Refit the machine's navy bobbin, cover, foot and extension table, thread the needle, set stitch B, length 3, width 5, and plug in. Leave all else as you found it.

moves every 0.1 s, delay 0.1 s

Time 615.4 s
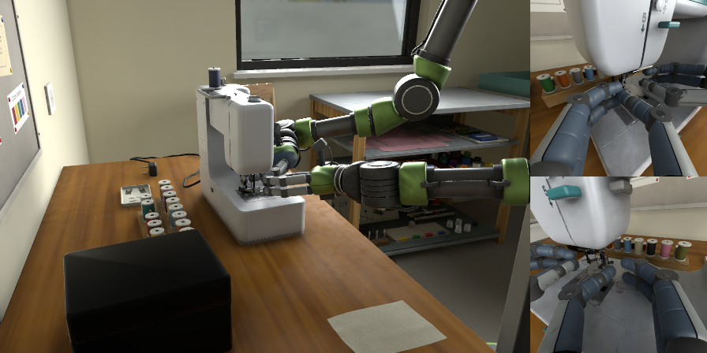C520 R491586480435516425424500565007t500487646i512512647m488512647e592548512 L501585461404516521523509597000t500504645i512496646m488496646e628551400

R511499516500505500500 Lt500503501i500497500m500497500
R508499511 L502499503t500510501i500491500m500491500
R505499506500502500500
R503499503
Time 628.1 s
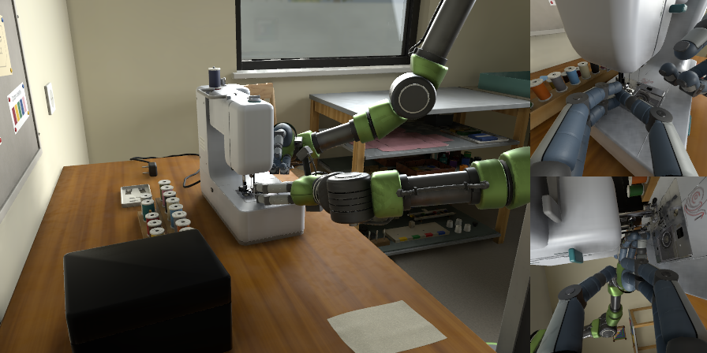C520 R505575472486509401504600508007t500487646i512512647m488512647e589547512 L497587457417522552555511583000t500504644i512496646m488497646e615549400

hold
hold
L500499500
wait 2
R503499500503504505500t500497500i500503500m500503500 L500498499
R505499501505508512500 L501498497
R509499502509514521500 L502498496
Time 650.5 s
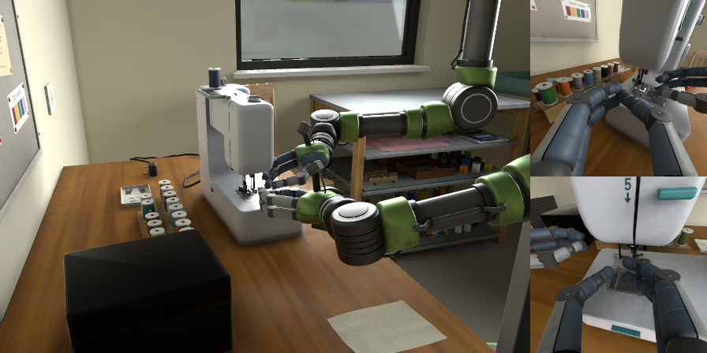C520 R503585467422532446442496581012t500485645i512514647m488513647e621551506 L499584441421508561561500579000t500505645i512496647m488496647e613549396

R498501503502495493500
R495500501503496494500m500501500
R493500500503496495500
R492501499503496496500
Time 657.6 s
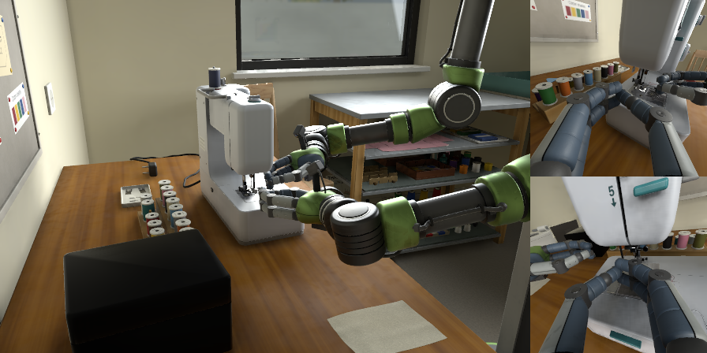C520 R503584467429516432433513573000t500496644i512504646m488504646e612551507 L499584441421508561561500579000t500505645i512496647m488496647e613549396

R502493502484497483500
R502493502484497482500
R502492502484496482500
R502492502484496482500
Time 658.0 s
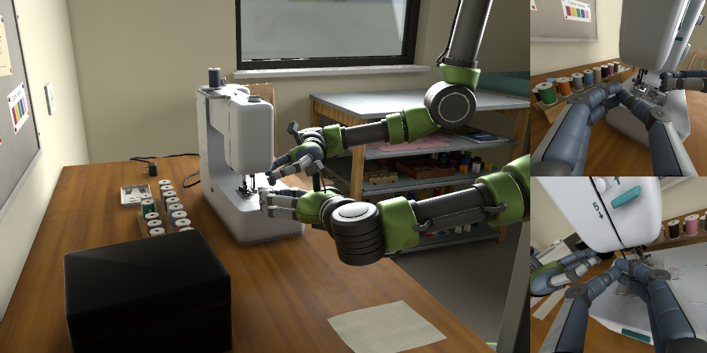C520 R503582468434517427435537567000t500496644i512504646m488504646e609551507 L499584441421508561561500579000t500505645i512496647m488496647e613549396

R502493502485497483500
R502495501489498488500
R502497500494499493500
R501498500
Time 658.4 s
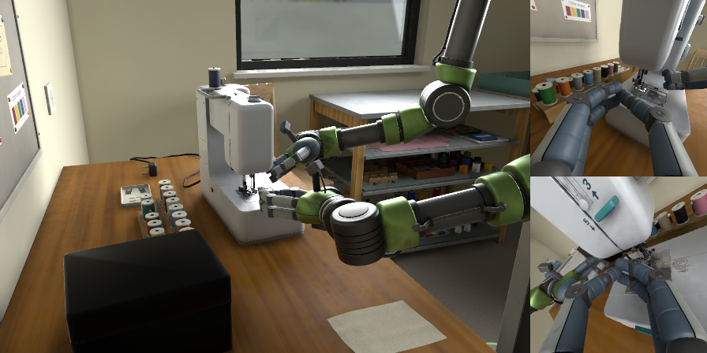C520 R504580468439516422442558557000t500496644i512504646m488504646e607551508 L499584441421508561561500579000t500505645i512496647m488496647e613549396

hold
hold
R501499500
hold
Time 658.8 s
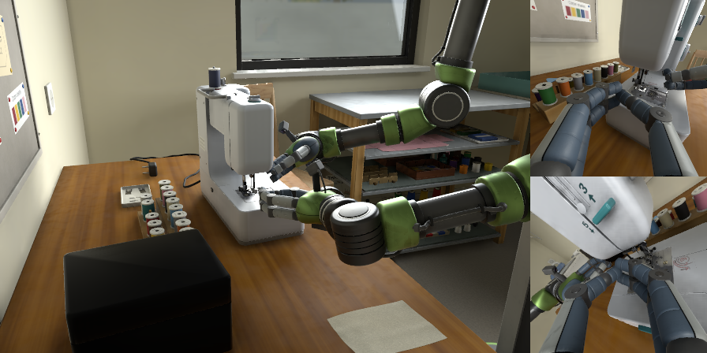C520 R504580468440516421443561556000t500496644i512504646m488504646e606551508 L499584441421508561561500579000t500505645i512496647m488496647e613549396

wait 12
L498500506500498500500
L495500512500497500500
L493500518500495500500
L492499520500494500500
L493499521500494500500
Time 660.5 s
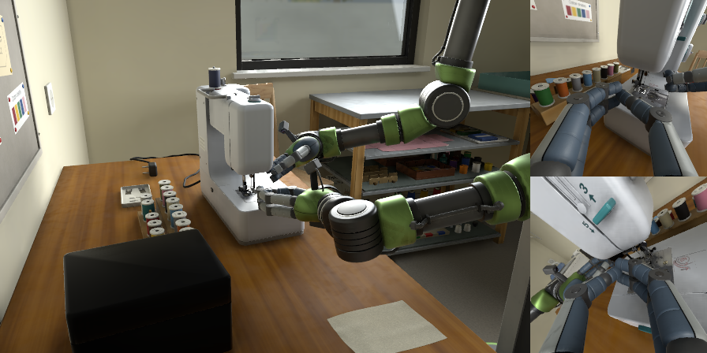C520 R504580468440516421443561556000t500496644i512504646m488504646e607551508 L498584444420508559559500580000t500505645i512496647m488496647e613549397

L493499520500494500500
L495499514
hold
hold
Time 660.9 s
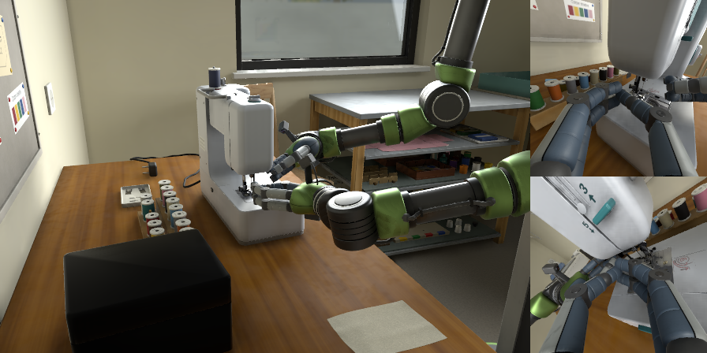C520 R504580468440516421443561556000t500496644i512504646m488504646e607551508 L495584450416509554554500584000t500505645i512496647m488496647e613549399

L501499501
hold
hold
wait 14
R500499501499497496500
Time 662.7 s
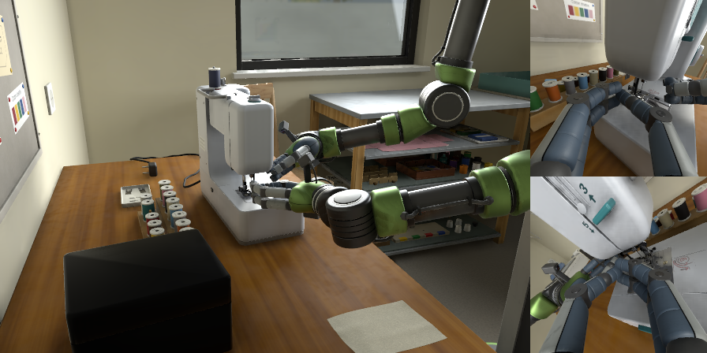C520 R504580468440516421443561556000t500496644i512504646m488504646e607551508 L495584451416509554554500584000t500505645i512496647m488496647e613549399

R499499503499494491500
R497498504499491488500
R497499504499490486500
R497499504498490486500
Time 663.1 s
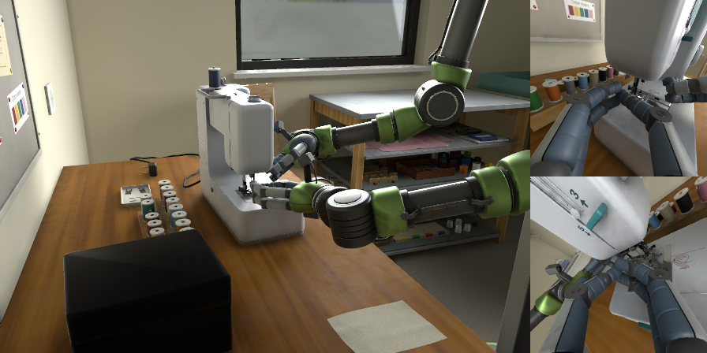C520 R503580469447520418445566551000t500496644i512504646m488504646e604550509 L495584451416509554554500584000t500505645i512496647m488496647e613549399

R497499504498490486500
R497498504498490486500
R498498504499491486500t500503499i500497499m500497499
R498499503499493490500t500500499i500499500m500499500
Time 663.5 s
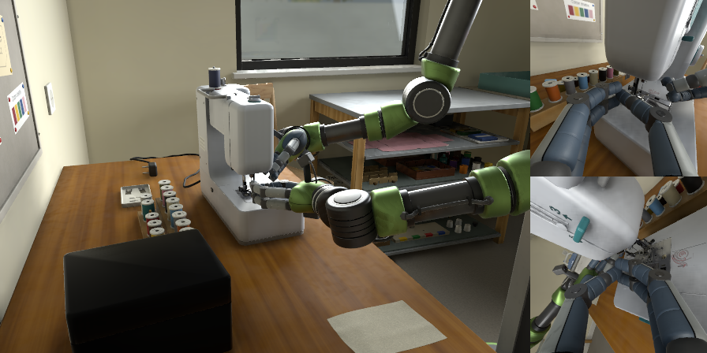C520 R502580470459525412451575544000t500496644i512504646m488504646e597549510 L495584451416509554554500584000t500505645i512496647m488496647e613549399

R499499502500496494500t500501500
Rt500501500
R501499500
Ri500498499
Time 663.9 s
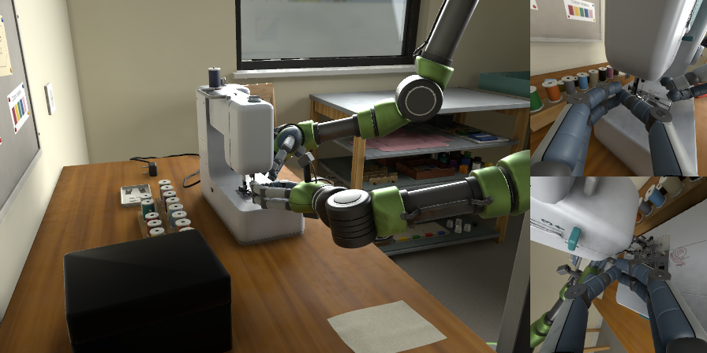C520 R502580471465527410454579542000t500495645i512504646m488504646e592548511 L495584451416509554554500584000t500505645i512496647m488496647e613549399

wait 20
R502499500
hold
hold
R502499500
R503499500
hold
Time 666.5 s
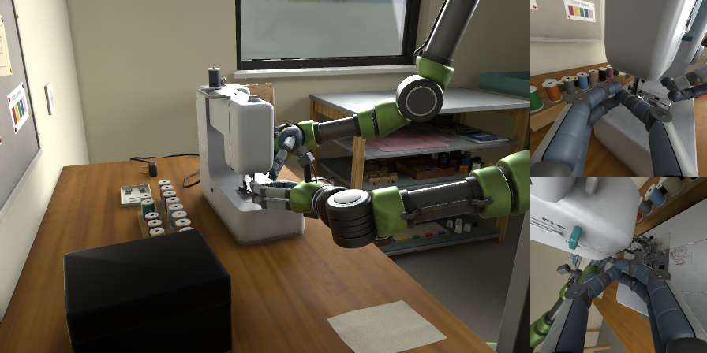C520 R502580471465527410454579542000t500495645i512504646m488504646e593548511 L495584451416509554554500584000t500505645i512496647m488496647e613549399

hold
hold
Rt500505498i500496499m500496499
Rt500507496i500494497m500494497
hold
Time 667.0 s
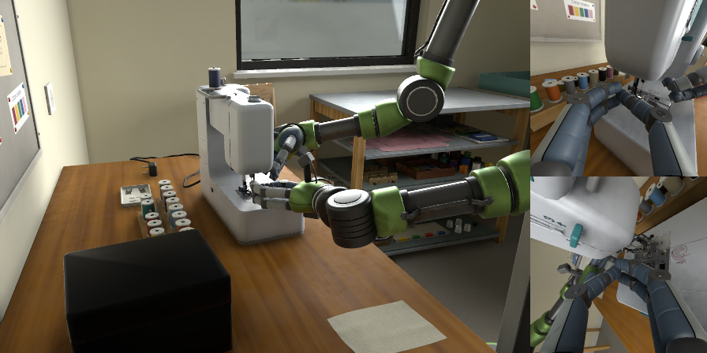C520 R503580471465527410454579542000t500495645i512504646m488504646e593548511 L495584451416509554554500584000t500505645i512496647m488496647e613549399

hold
Rm500495498
hold
Rt500506498
hold
hold
Rt500506497
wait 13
R502500500
hold
R502500501
R502499501
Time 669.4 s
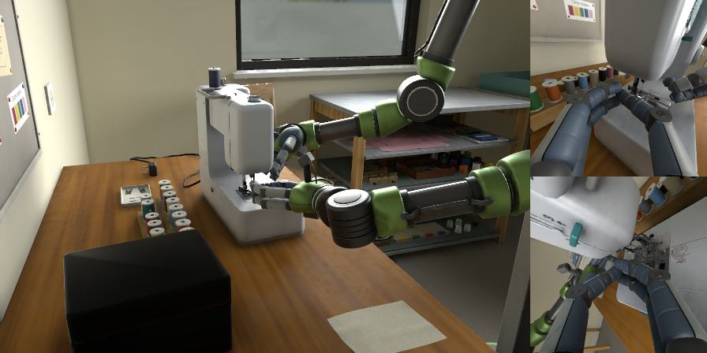C520 R503580471465527410454579542000t500496644i512503646m488503646e593548511 L495584451416509554554500584000t500505645i512496647m488496647e613549399

R502499500
hold
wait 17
L499499503500497500500
L498499507500495500500
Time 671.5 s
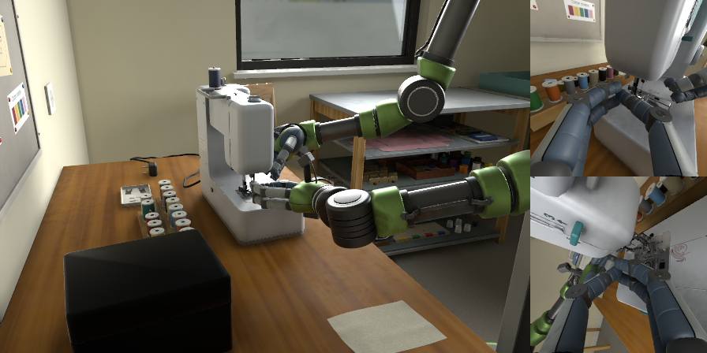C520 R503580471465527410454579542000t500496644i512503646m488503646e594548511 L495584451416509554554500584000t500505645i512496647m488496647e613549399

L497500510500494500500
L497500511500494500500
L497500510500495500500
L498499508
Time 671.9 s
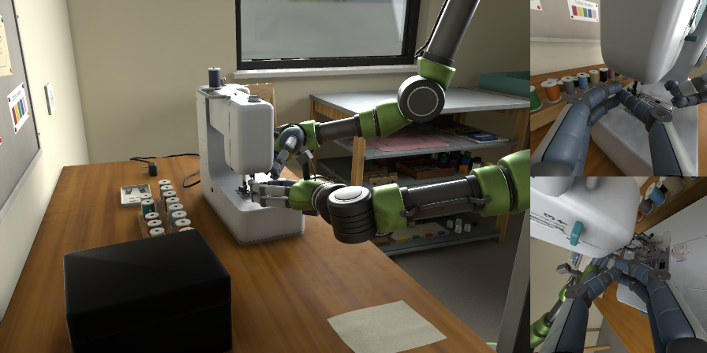C520 R503580471465527410454579542000t500496644i512503646m488503646e594548511 L494584453413509549549500587000t500505645i512496647m488496647e614549400

L500499506
L503499505
L505499504
L506499504
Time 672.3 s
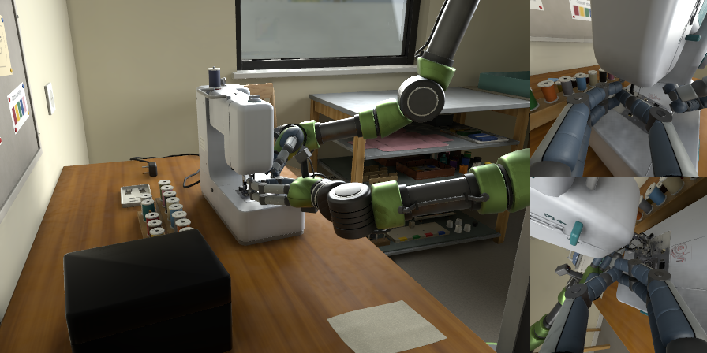C520 R503580471465527410454579542000t500496644i512503646m488503646e594548511 L493584455412509546547500588000t500505645i512496647m488496647e614549400

L506499504
L506499504t500497499i500502499m500502499
L506499504
L505499504
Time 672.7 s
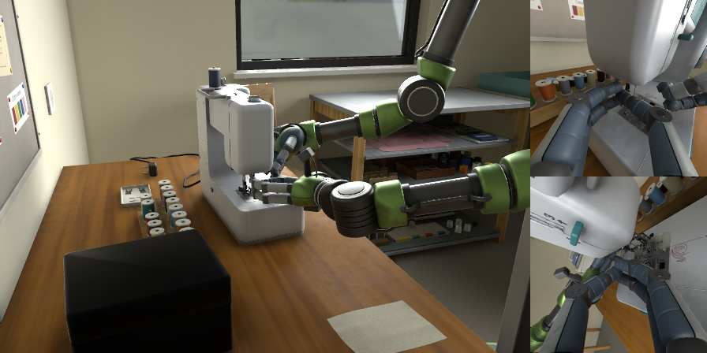C520 R503580471465527410454579542000t500496644i512503646m488503646e594548511 L495584457412509546547500589000t500504645i512496647m488496647e616549400

Lt500499500i500501500m500501500
hold
Li500502499m500502499
Li500503499
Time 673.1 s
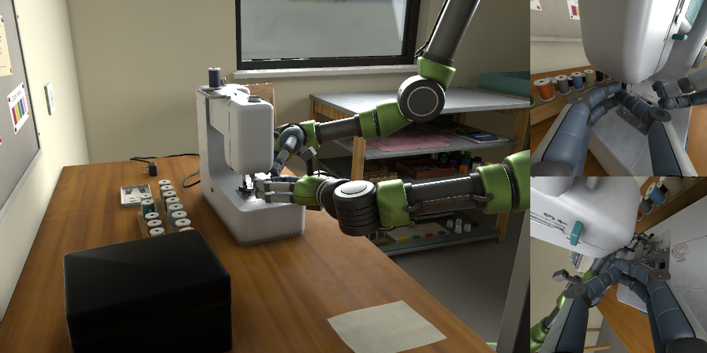C520 R503580471465528410454579542000t500496644i512503646m488503646e594548511 L496584457412509546546500589000t500503645i512495647m488496647e617550400

hold
Lt500499499i500503499m500503499
hold
Lt500498499
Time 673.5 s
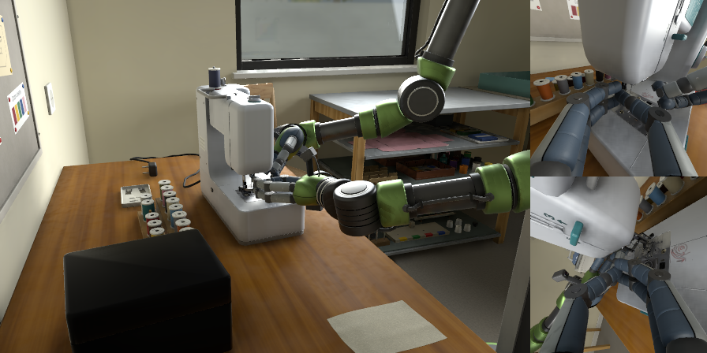C520 R503580471465528410454579542000t500496644i512503646m488503646e594548511 L496584457412509546546500589000t500503645i512495647m488496647e617550400

Lt500497499i500504498m500504498
hold
hold
Lt500493497i500507497m500507497
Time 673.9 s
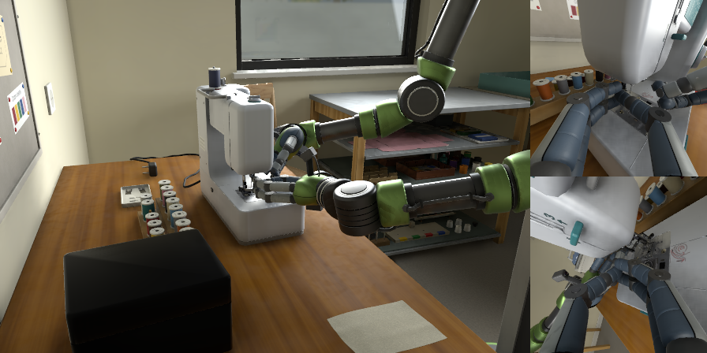C520 R503580471465528410454579542000t500496644i512503646m488503646e594548511 L496584458412509546547500588000t500503645i512496647m488496647e617550400

hold
R500500500 Lt500497499i500504499m500504499
R496501499 Lt500498499i500503499m500503499
R494501498
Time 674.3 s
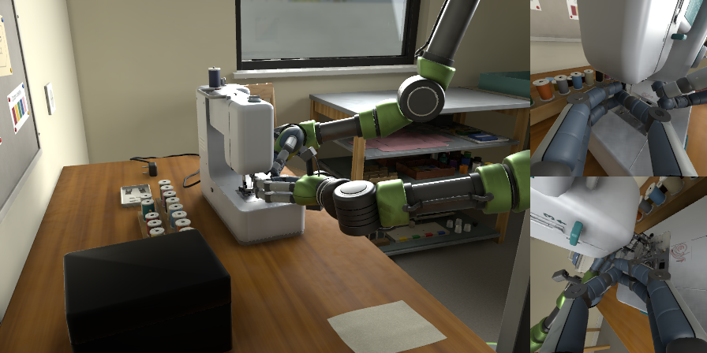C520 R503580471465527410454579542000t500496644i512503646m488503646e593548511 L496584458412509546547500588000t500503645i512496647m488496647e617550400

R495501498500500499500
Lt500501500i500501499m500501499
hold
Lt500499500i500502499m500502499
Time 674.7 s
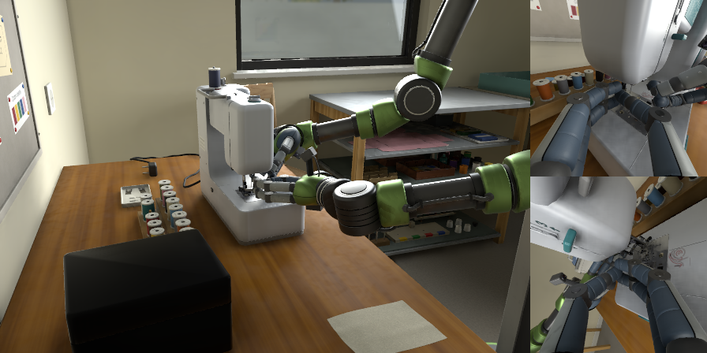C520 R501581471466528410455579542000t500496644i512503646m488503646e591548511 L496584458412509546547500589000t500503644i512495647m488496647e617550400

R501499500 Lt500497499i500504498m500504498
Li500505498
Lt500498499i500504499m500503499
Lt500499500i500502499
Lm500502499
Lt500499500
R500500501501500502500 L501499499i500503499m500503499
R499500502503500506500 L501499498t500500499m500502500
R498501504505499510500 L501499496500501500500
R497501504507499513500 L501499495t500499500m500502499
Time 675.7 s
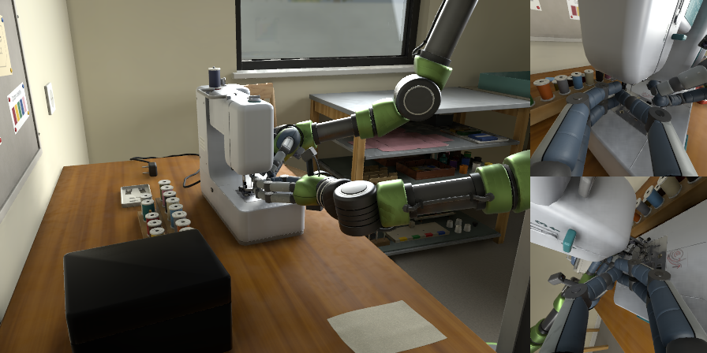C520 R501581471465528411453577543000t500496644i512503646m488503646e591547512 L496584457412509546547500588000t500504645i512496647m488496647e617550400

R497501505508499514500 L503499494t500499500i500502499
R497502505508499514500 L506500497499501501500t500501500i500499499m500499499
R497502505508498514500 L509500499498501501500t500506500i500495500m500495500
R497502504509498514500 L511500501497502501500t500508500i500493500m500493500
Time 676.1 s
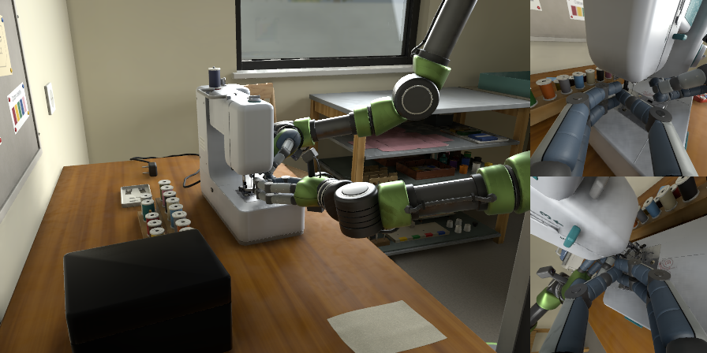C520 R500582473462530413442566548000t500496644i512503646m488503646e591547512 L497584456412509547548500588000t500505645i512495646m488496646e617550400

R496502504509498515500 L511500502496502500500t500507501
R496502504510498515500 L508501502495502500500t500507500i500493500m500493500
R496502504510498516500 L504502502495502499500t500506500i500493500m500493500
R497502504510498516500 L501501502495503499500t500506500i500493500m500493500
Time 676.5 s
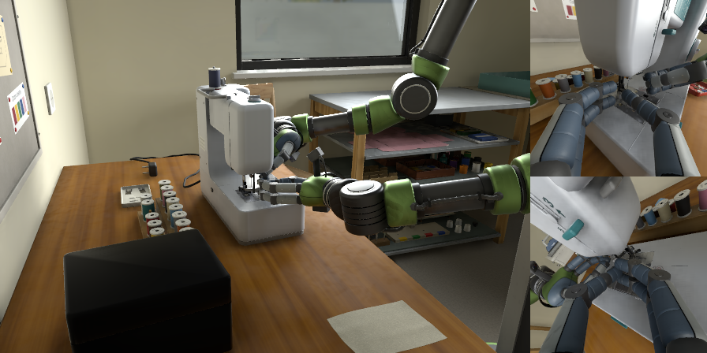C520 R498583474459532415432551553000t500496644i512503646m488503646e590547512 L499584457413511549549504587009t500514645i512488646m488488646e620550400

R497502503510498515500 L500501502495503499500t500506500i500494500m500494500
R498503503509498514500 L499501501495503499500t500506500i500494500m500494500
R498502502509498513500 L499501501495503500500t500506500i500494500m500494500
R498502502508498512500 L498501502496503500500
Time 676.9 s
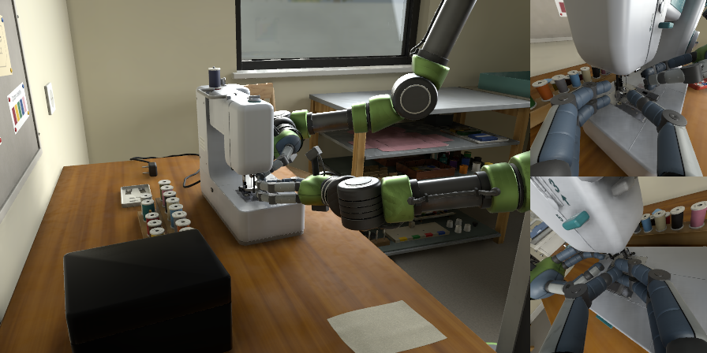C520 R497584476455534418424533555000t500496644i512503646m488503646e590547512 L499585457415514551552509585024t500521645i512480646m488480646e619550400

R498501501508498512500 L497500503497503500500t500505500i500495500m500495500
R499502501508498512500 L495500503497502500500
R499501501507498511500 L494500503497502500500t500504500i500495500m500495500
L494500504497502500500
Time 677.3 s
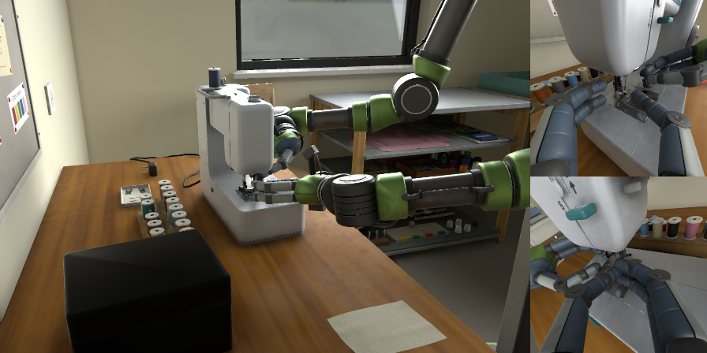C520 R496584476452535420419518556000t500496644i512503646m488503646e590547512 L498585458416516552554512583034t500526645i512475646m488475646e617550400

L496500503498502500500t500502500
hold
L499499501
hold
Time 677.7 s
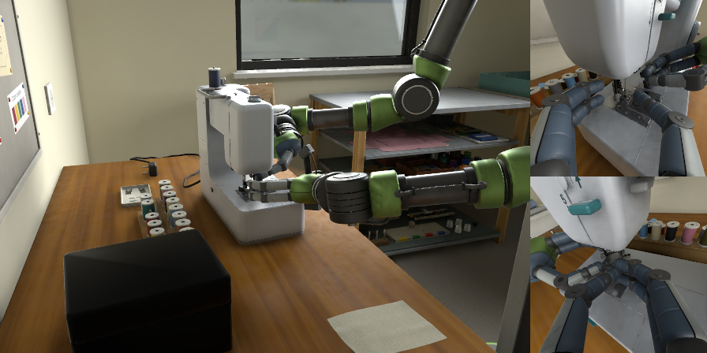C520 R496585477451536420418513556000t500496644i512503646m488503646e591547512 L496586459417517554556513582040t500529645i512472646m488472646e615549400

hold
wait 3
L499500501
L496500502
L494500503
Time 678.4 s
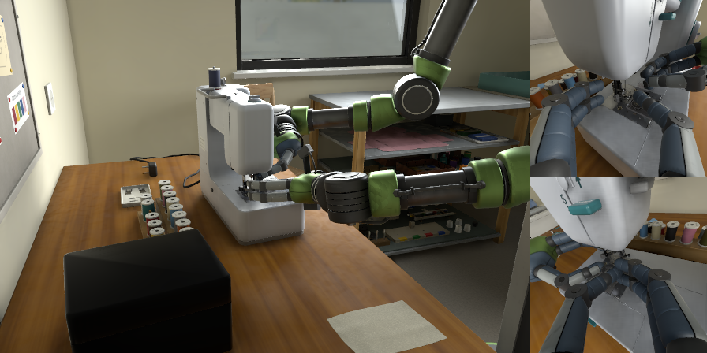C520 R496585477451535420418513556000t500496644i512503646m488503646e591547512 L496586459417517554556513582040t500529645i512472646m488472646e614549401

L493500504
L494500503499501501500
L495500502
L496499500
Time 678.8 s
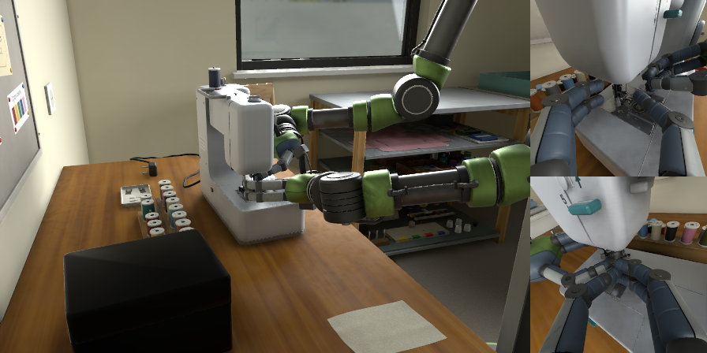C520 R496585477451536420418513556000t500496644i512503646m488503646e591547512 L494586461418517554556514582040t500529645i512472646m488472646e612548401

L496499500500500500500
L496500500
L496500500
hold
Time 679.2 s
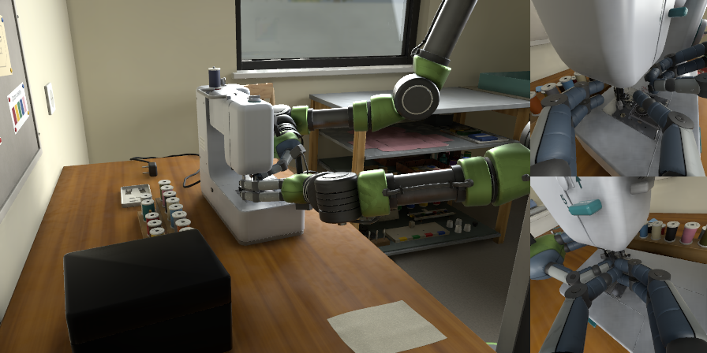C520 R496585476451536420418513556000t500496644i512503646m488503646e591547512 L492586461418517554556514581040t500529645i512472646m488472646e610548401

L499499500
hold
hold
hold
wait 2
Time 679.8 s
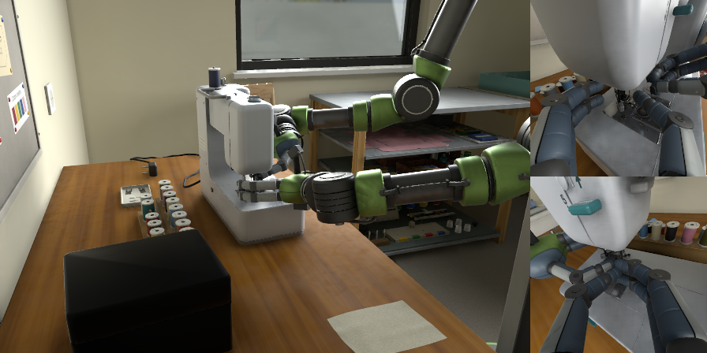C520 R496585477451535420418513556000t500496644i512503646m488503646e591547512 L492586461418517554556514581040t500529645i512472646m488472646e609548402

hold
L500499499
L499499499
hold
L499499499
L499499498
L499499498501499500500
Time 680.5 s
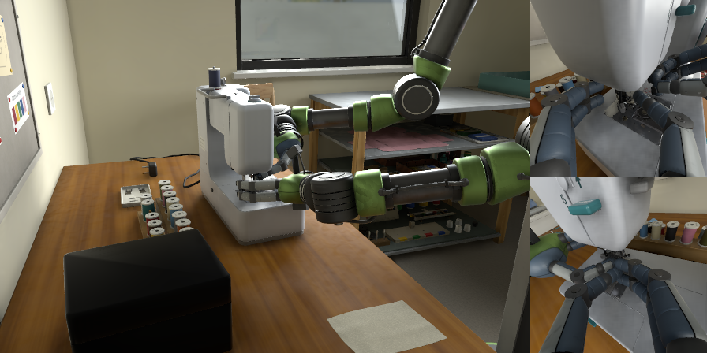C520 R496585477451535420418513556000t500496644i512503646m488503646e591547512 L491586461418517554556514581040t500529645i512472646m488472646e608547402

hold
hold
L500500499500500500500
hold
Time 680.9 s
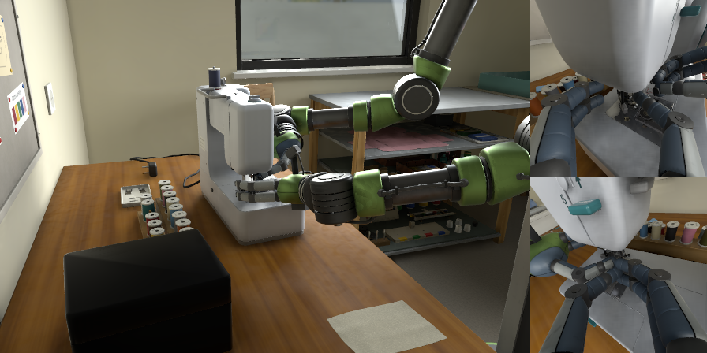C520 R496585477451535420418513556000t500496644i512503646m488503646e591547512 L490586460417517554556513582040t500529645i512472646m488472646e608547402

hold
L501499500
hold
hold
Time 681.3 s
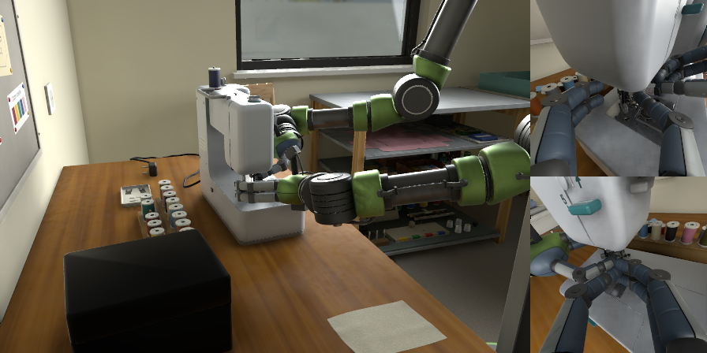C520 R496585477451535420418513556000t500496644i512503646m488503646e591547512 L490586460417517554556514582040t500529645i512472646m488472646e608547402

hold
hold
L501499499
L500499499
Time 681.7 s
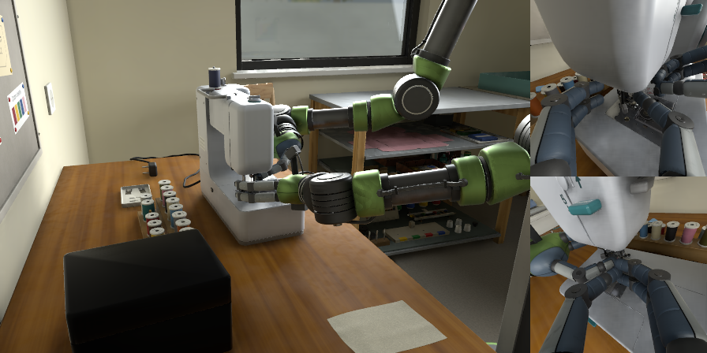C520 R496585477451535420418513556000t500496644i512503646m488503646e591547512 L490586461417517554556514582040t500529645i512472646m488472646e608547402

hold
hold
hold
hold
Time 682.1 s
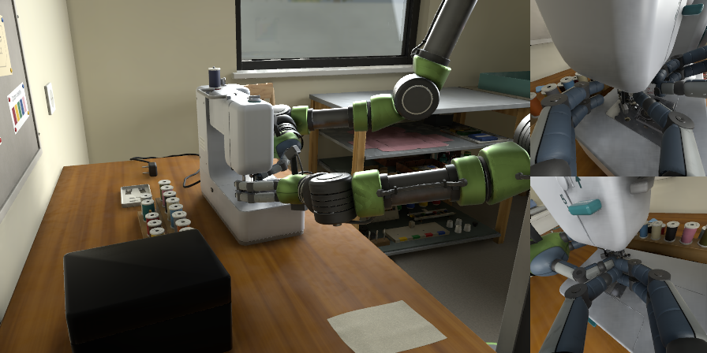C520 R496585477451535420418513556000t500496644i512503646m488503646e591547512 L490586460417517554556514582040t500529645i512472646m488472646e607547402

hold
L502499500
L503498500
L504497500
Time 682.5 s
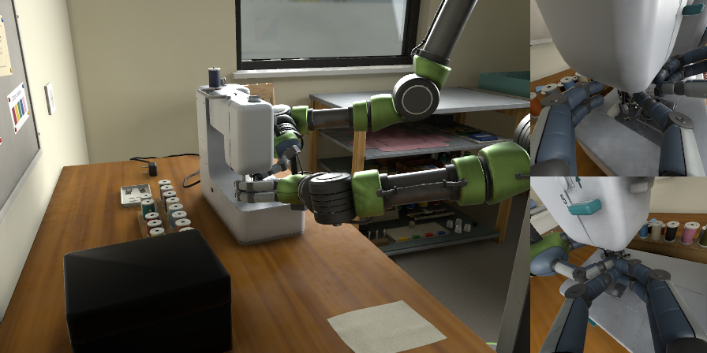C520 R496585477451535420418513556000t500496644i512503646m488503646e591547512 L490586460417517554556514582040t500529645i512472646m488472646e607547402

L505496500
L506496500
L508497499
L508497499
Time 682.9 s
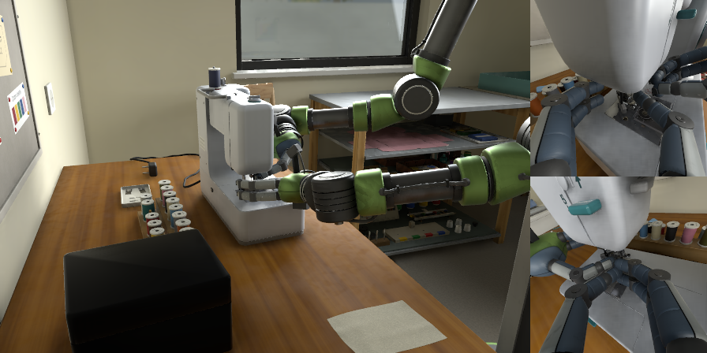C520 R496585477451535420418513556000t500496644i512503646m488503646e591547512 L491585461417517554556514582040t500529645i512472646m488472646e609548401

L509498498
L510498497
L511499495
L512499494
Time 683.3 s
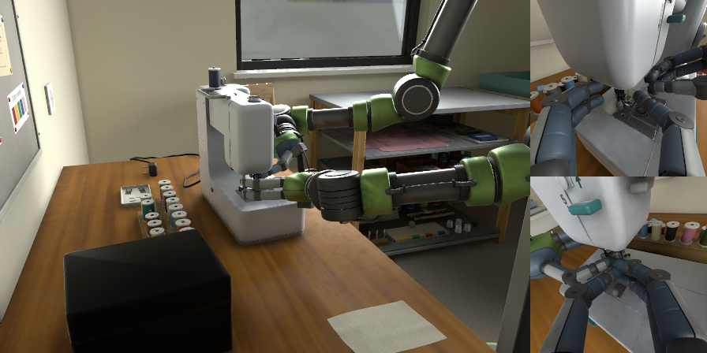C520 R496585477451535420418513556000t500496644i512503646m488503646e591547512 L494585460417517554556514582040t500529645i512472646m488472646e612548401

L512499494
L509499495
hold
hold
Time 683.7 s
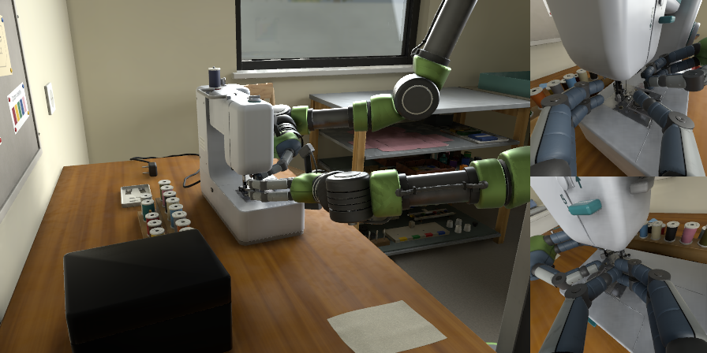C520 R496585476451535420418513556000t500496644i512503646m488503646e591547512 L497585459417517554556514582040t500529645i512472646m488472646e615549400

hold
hold
hold
hold
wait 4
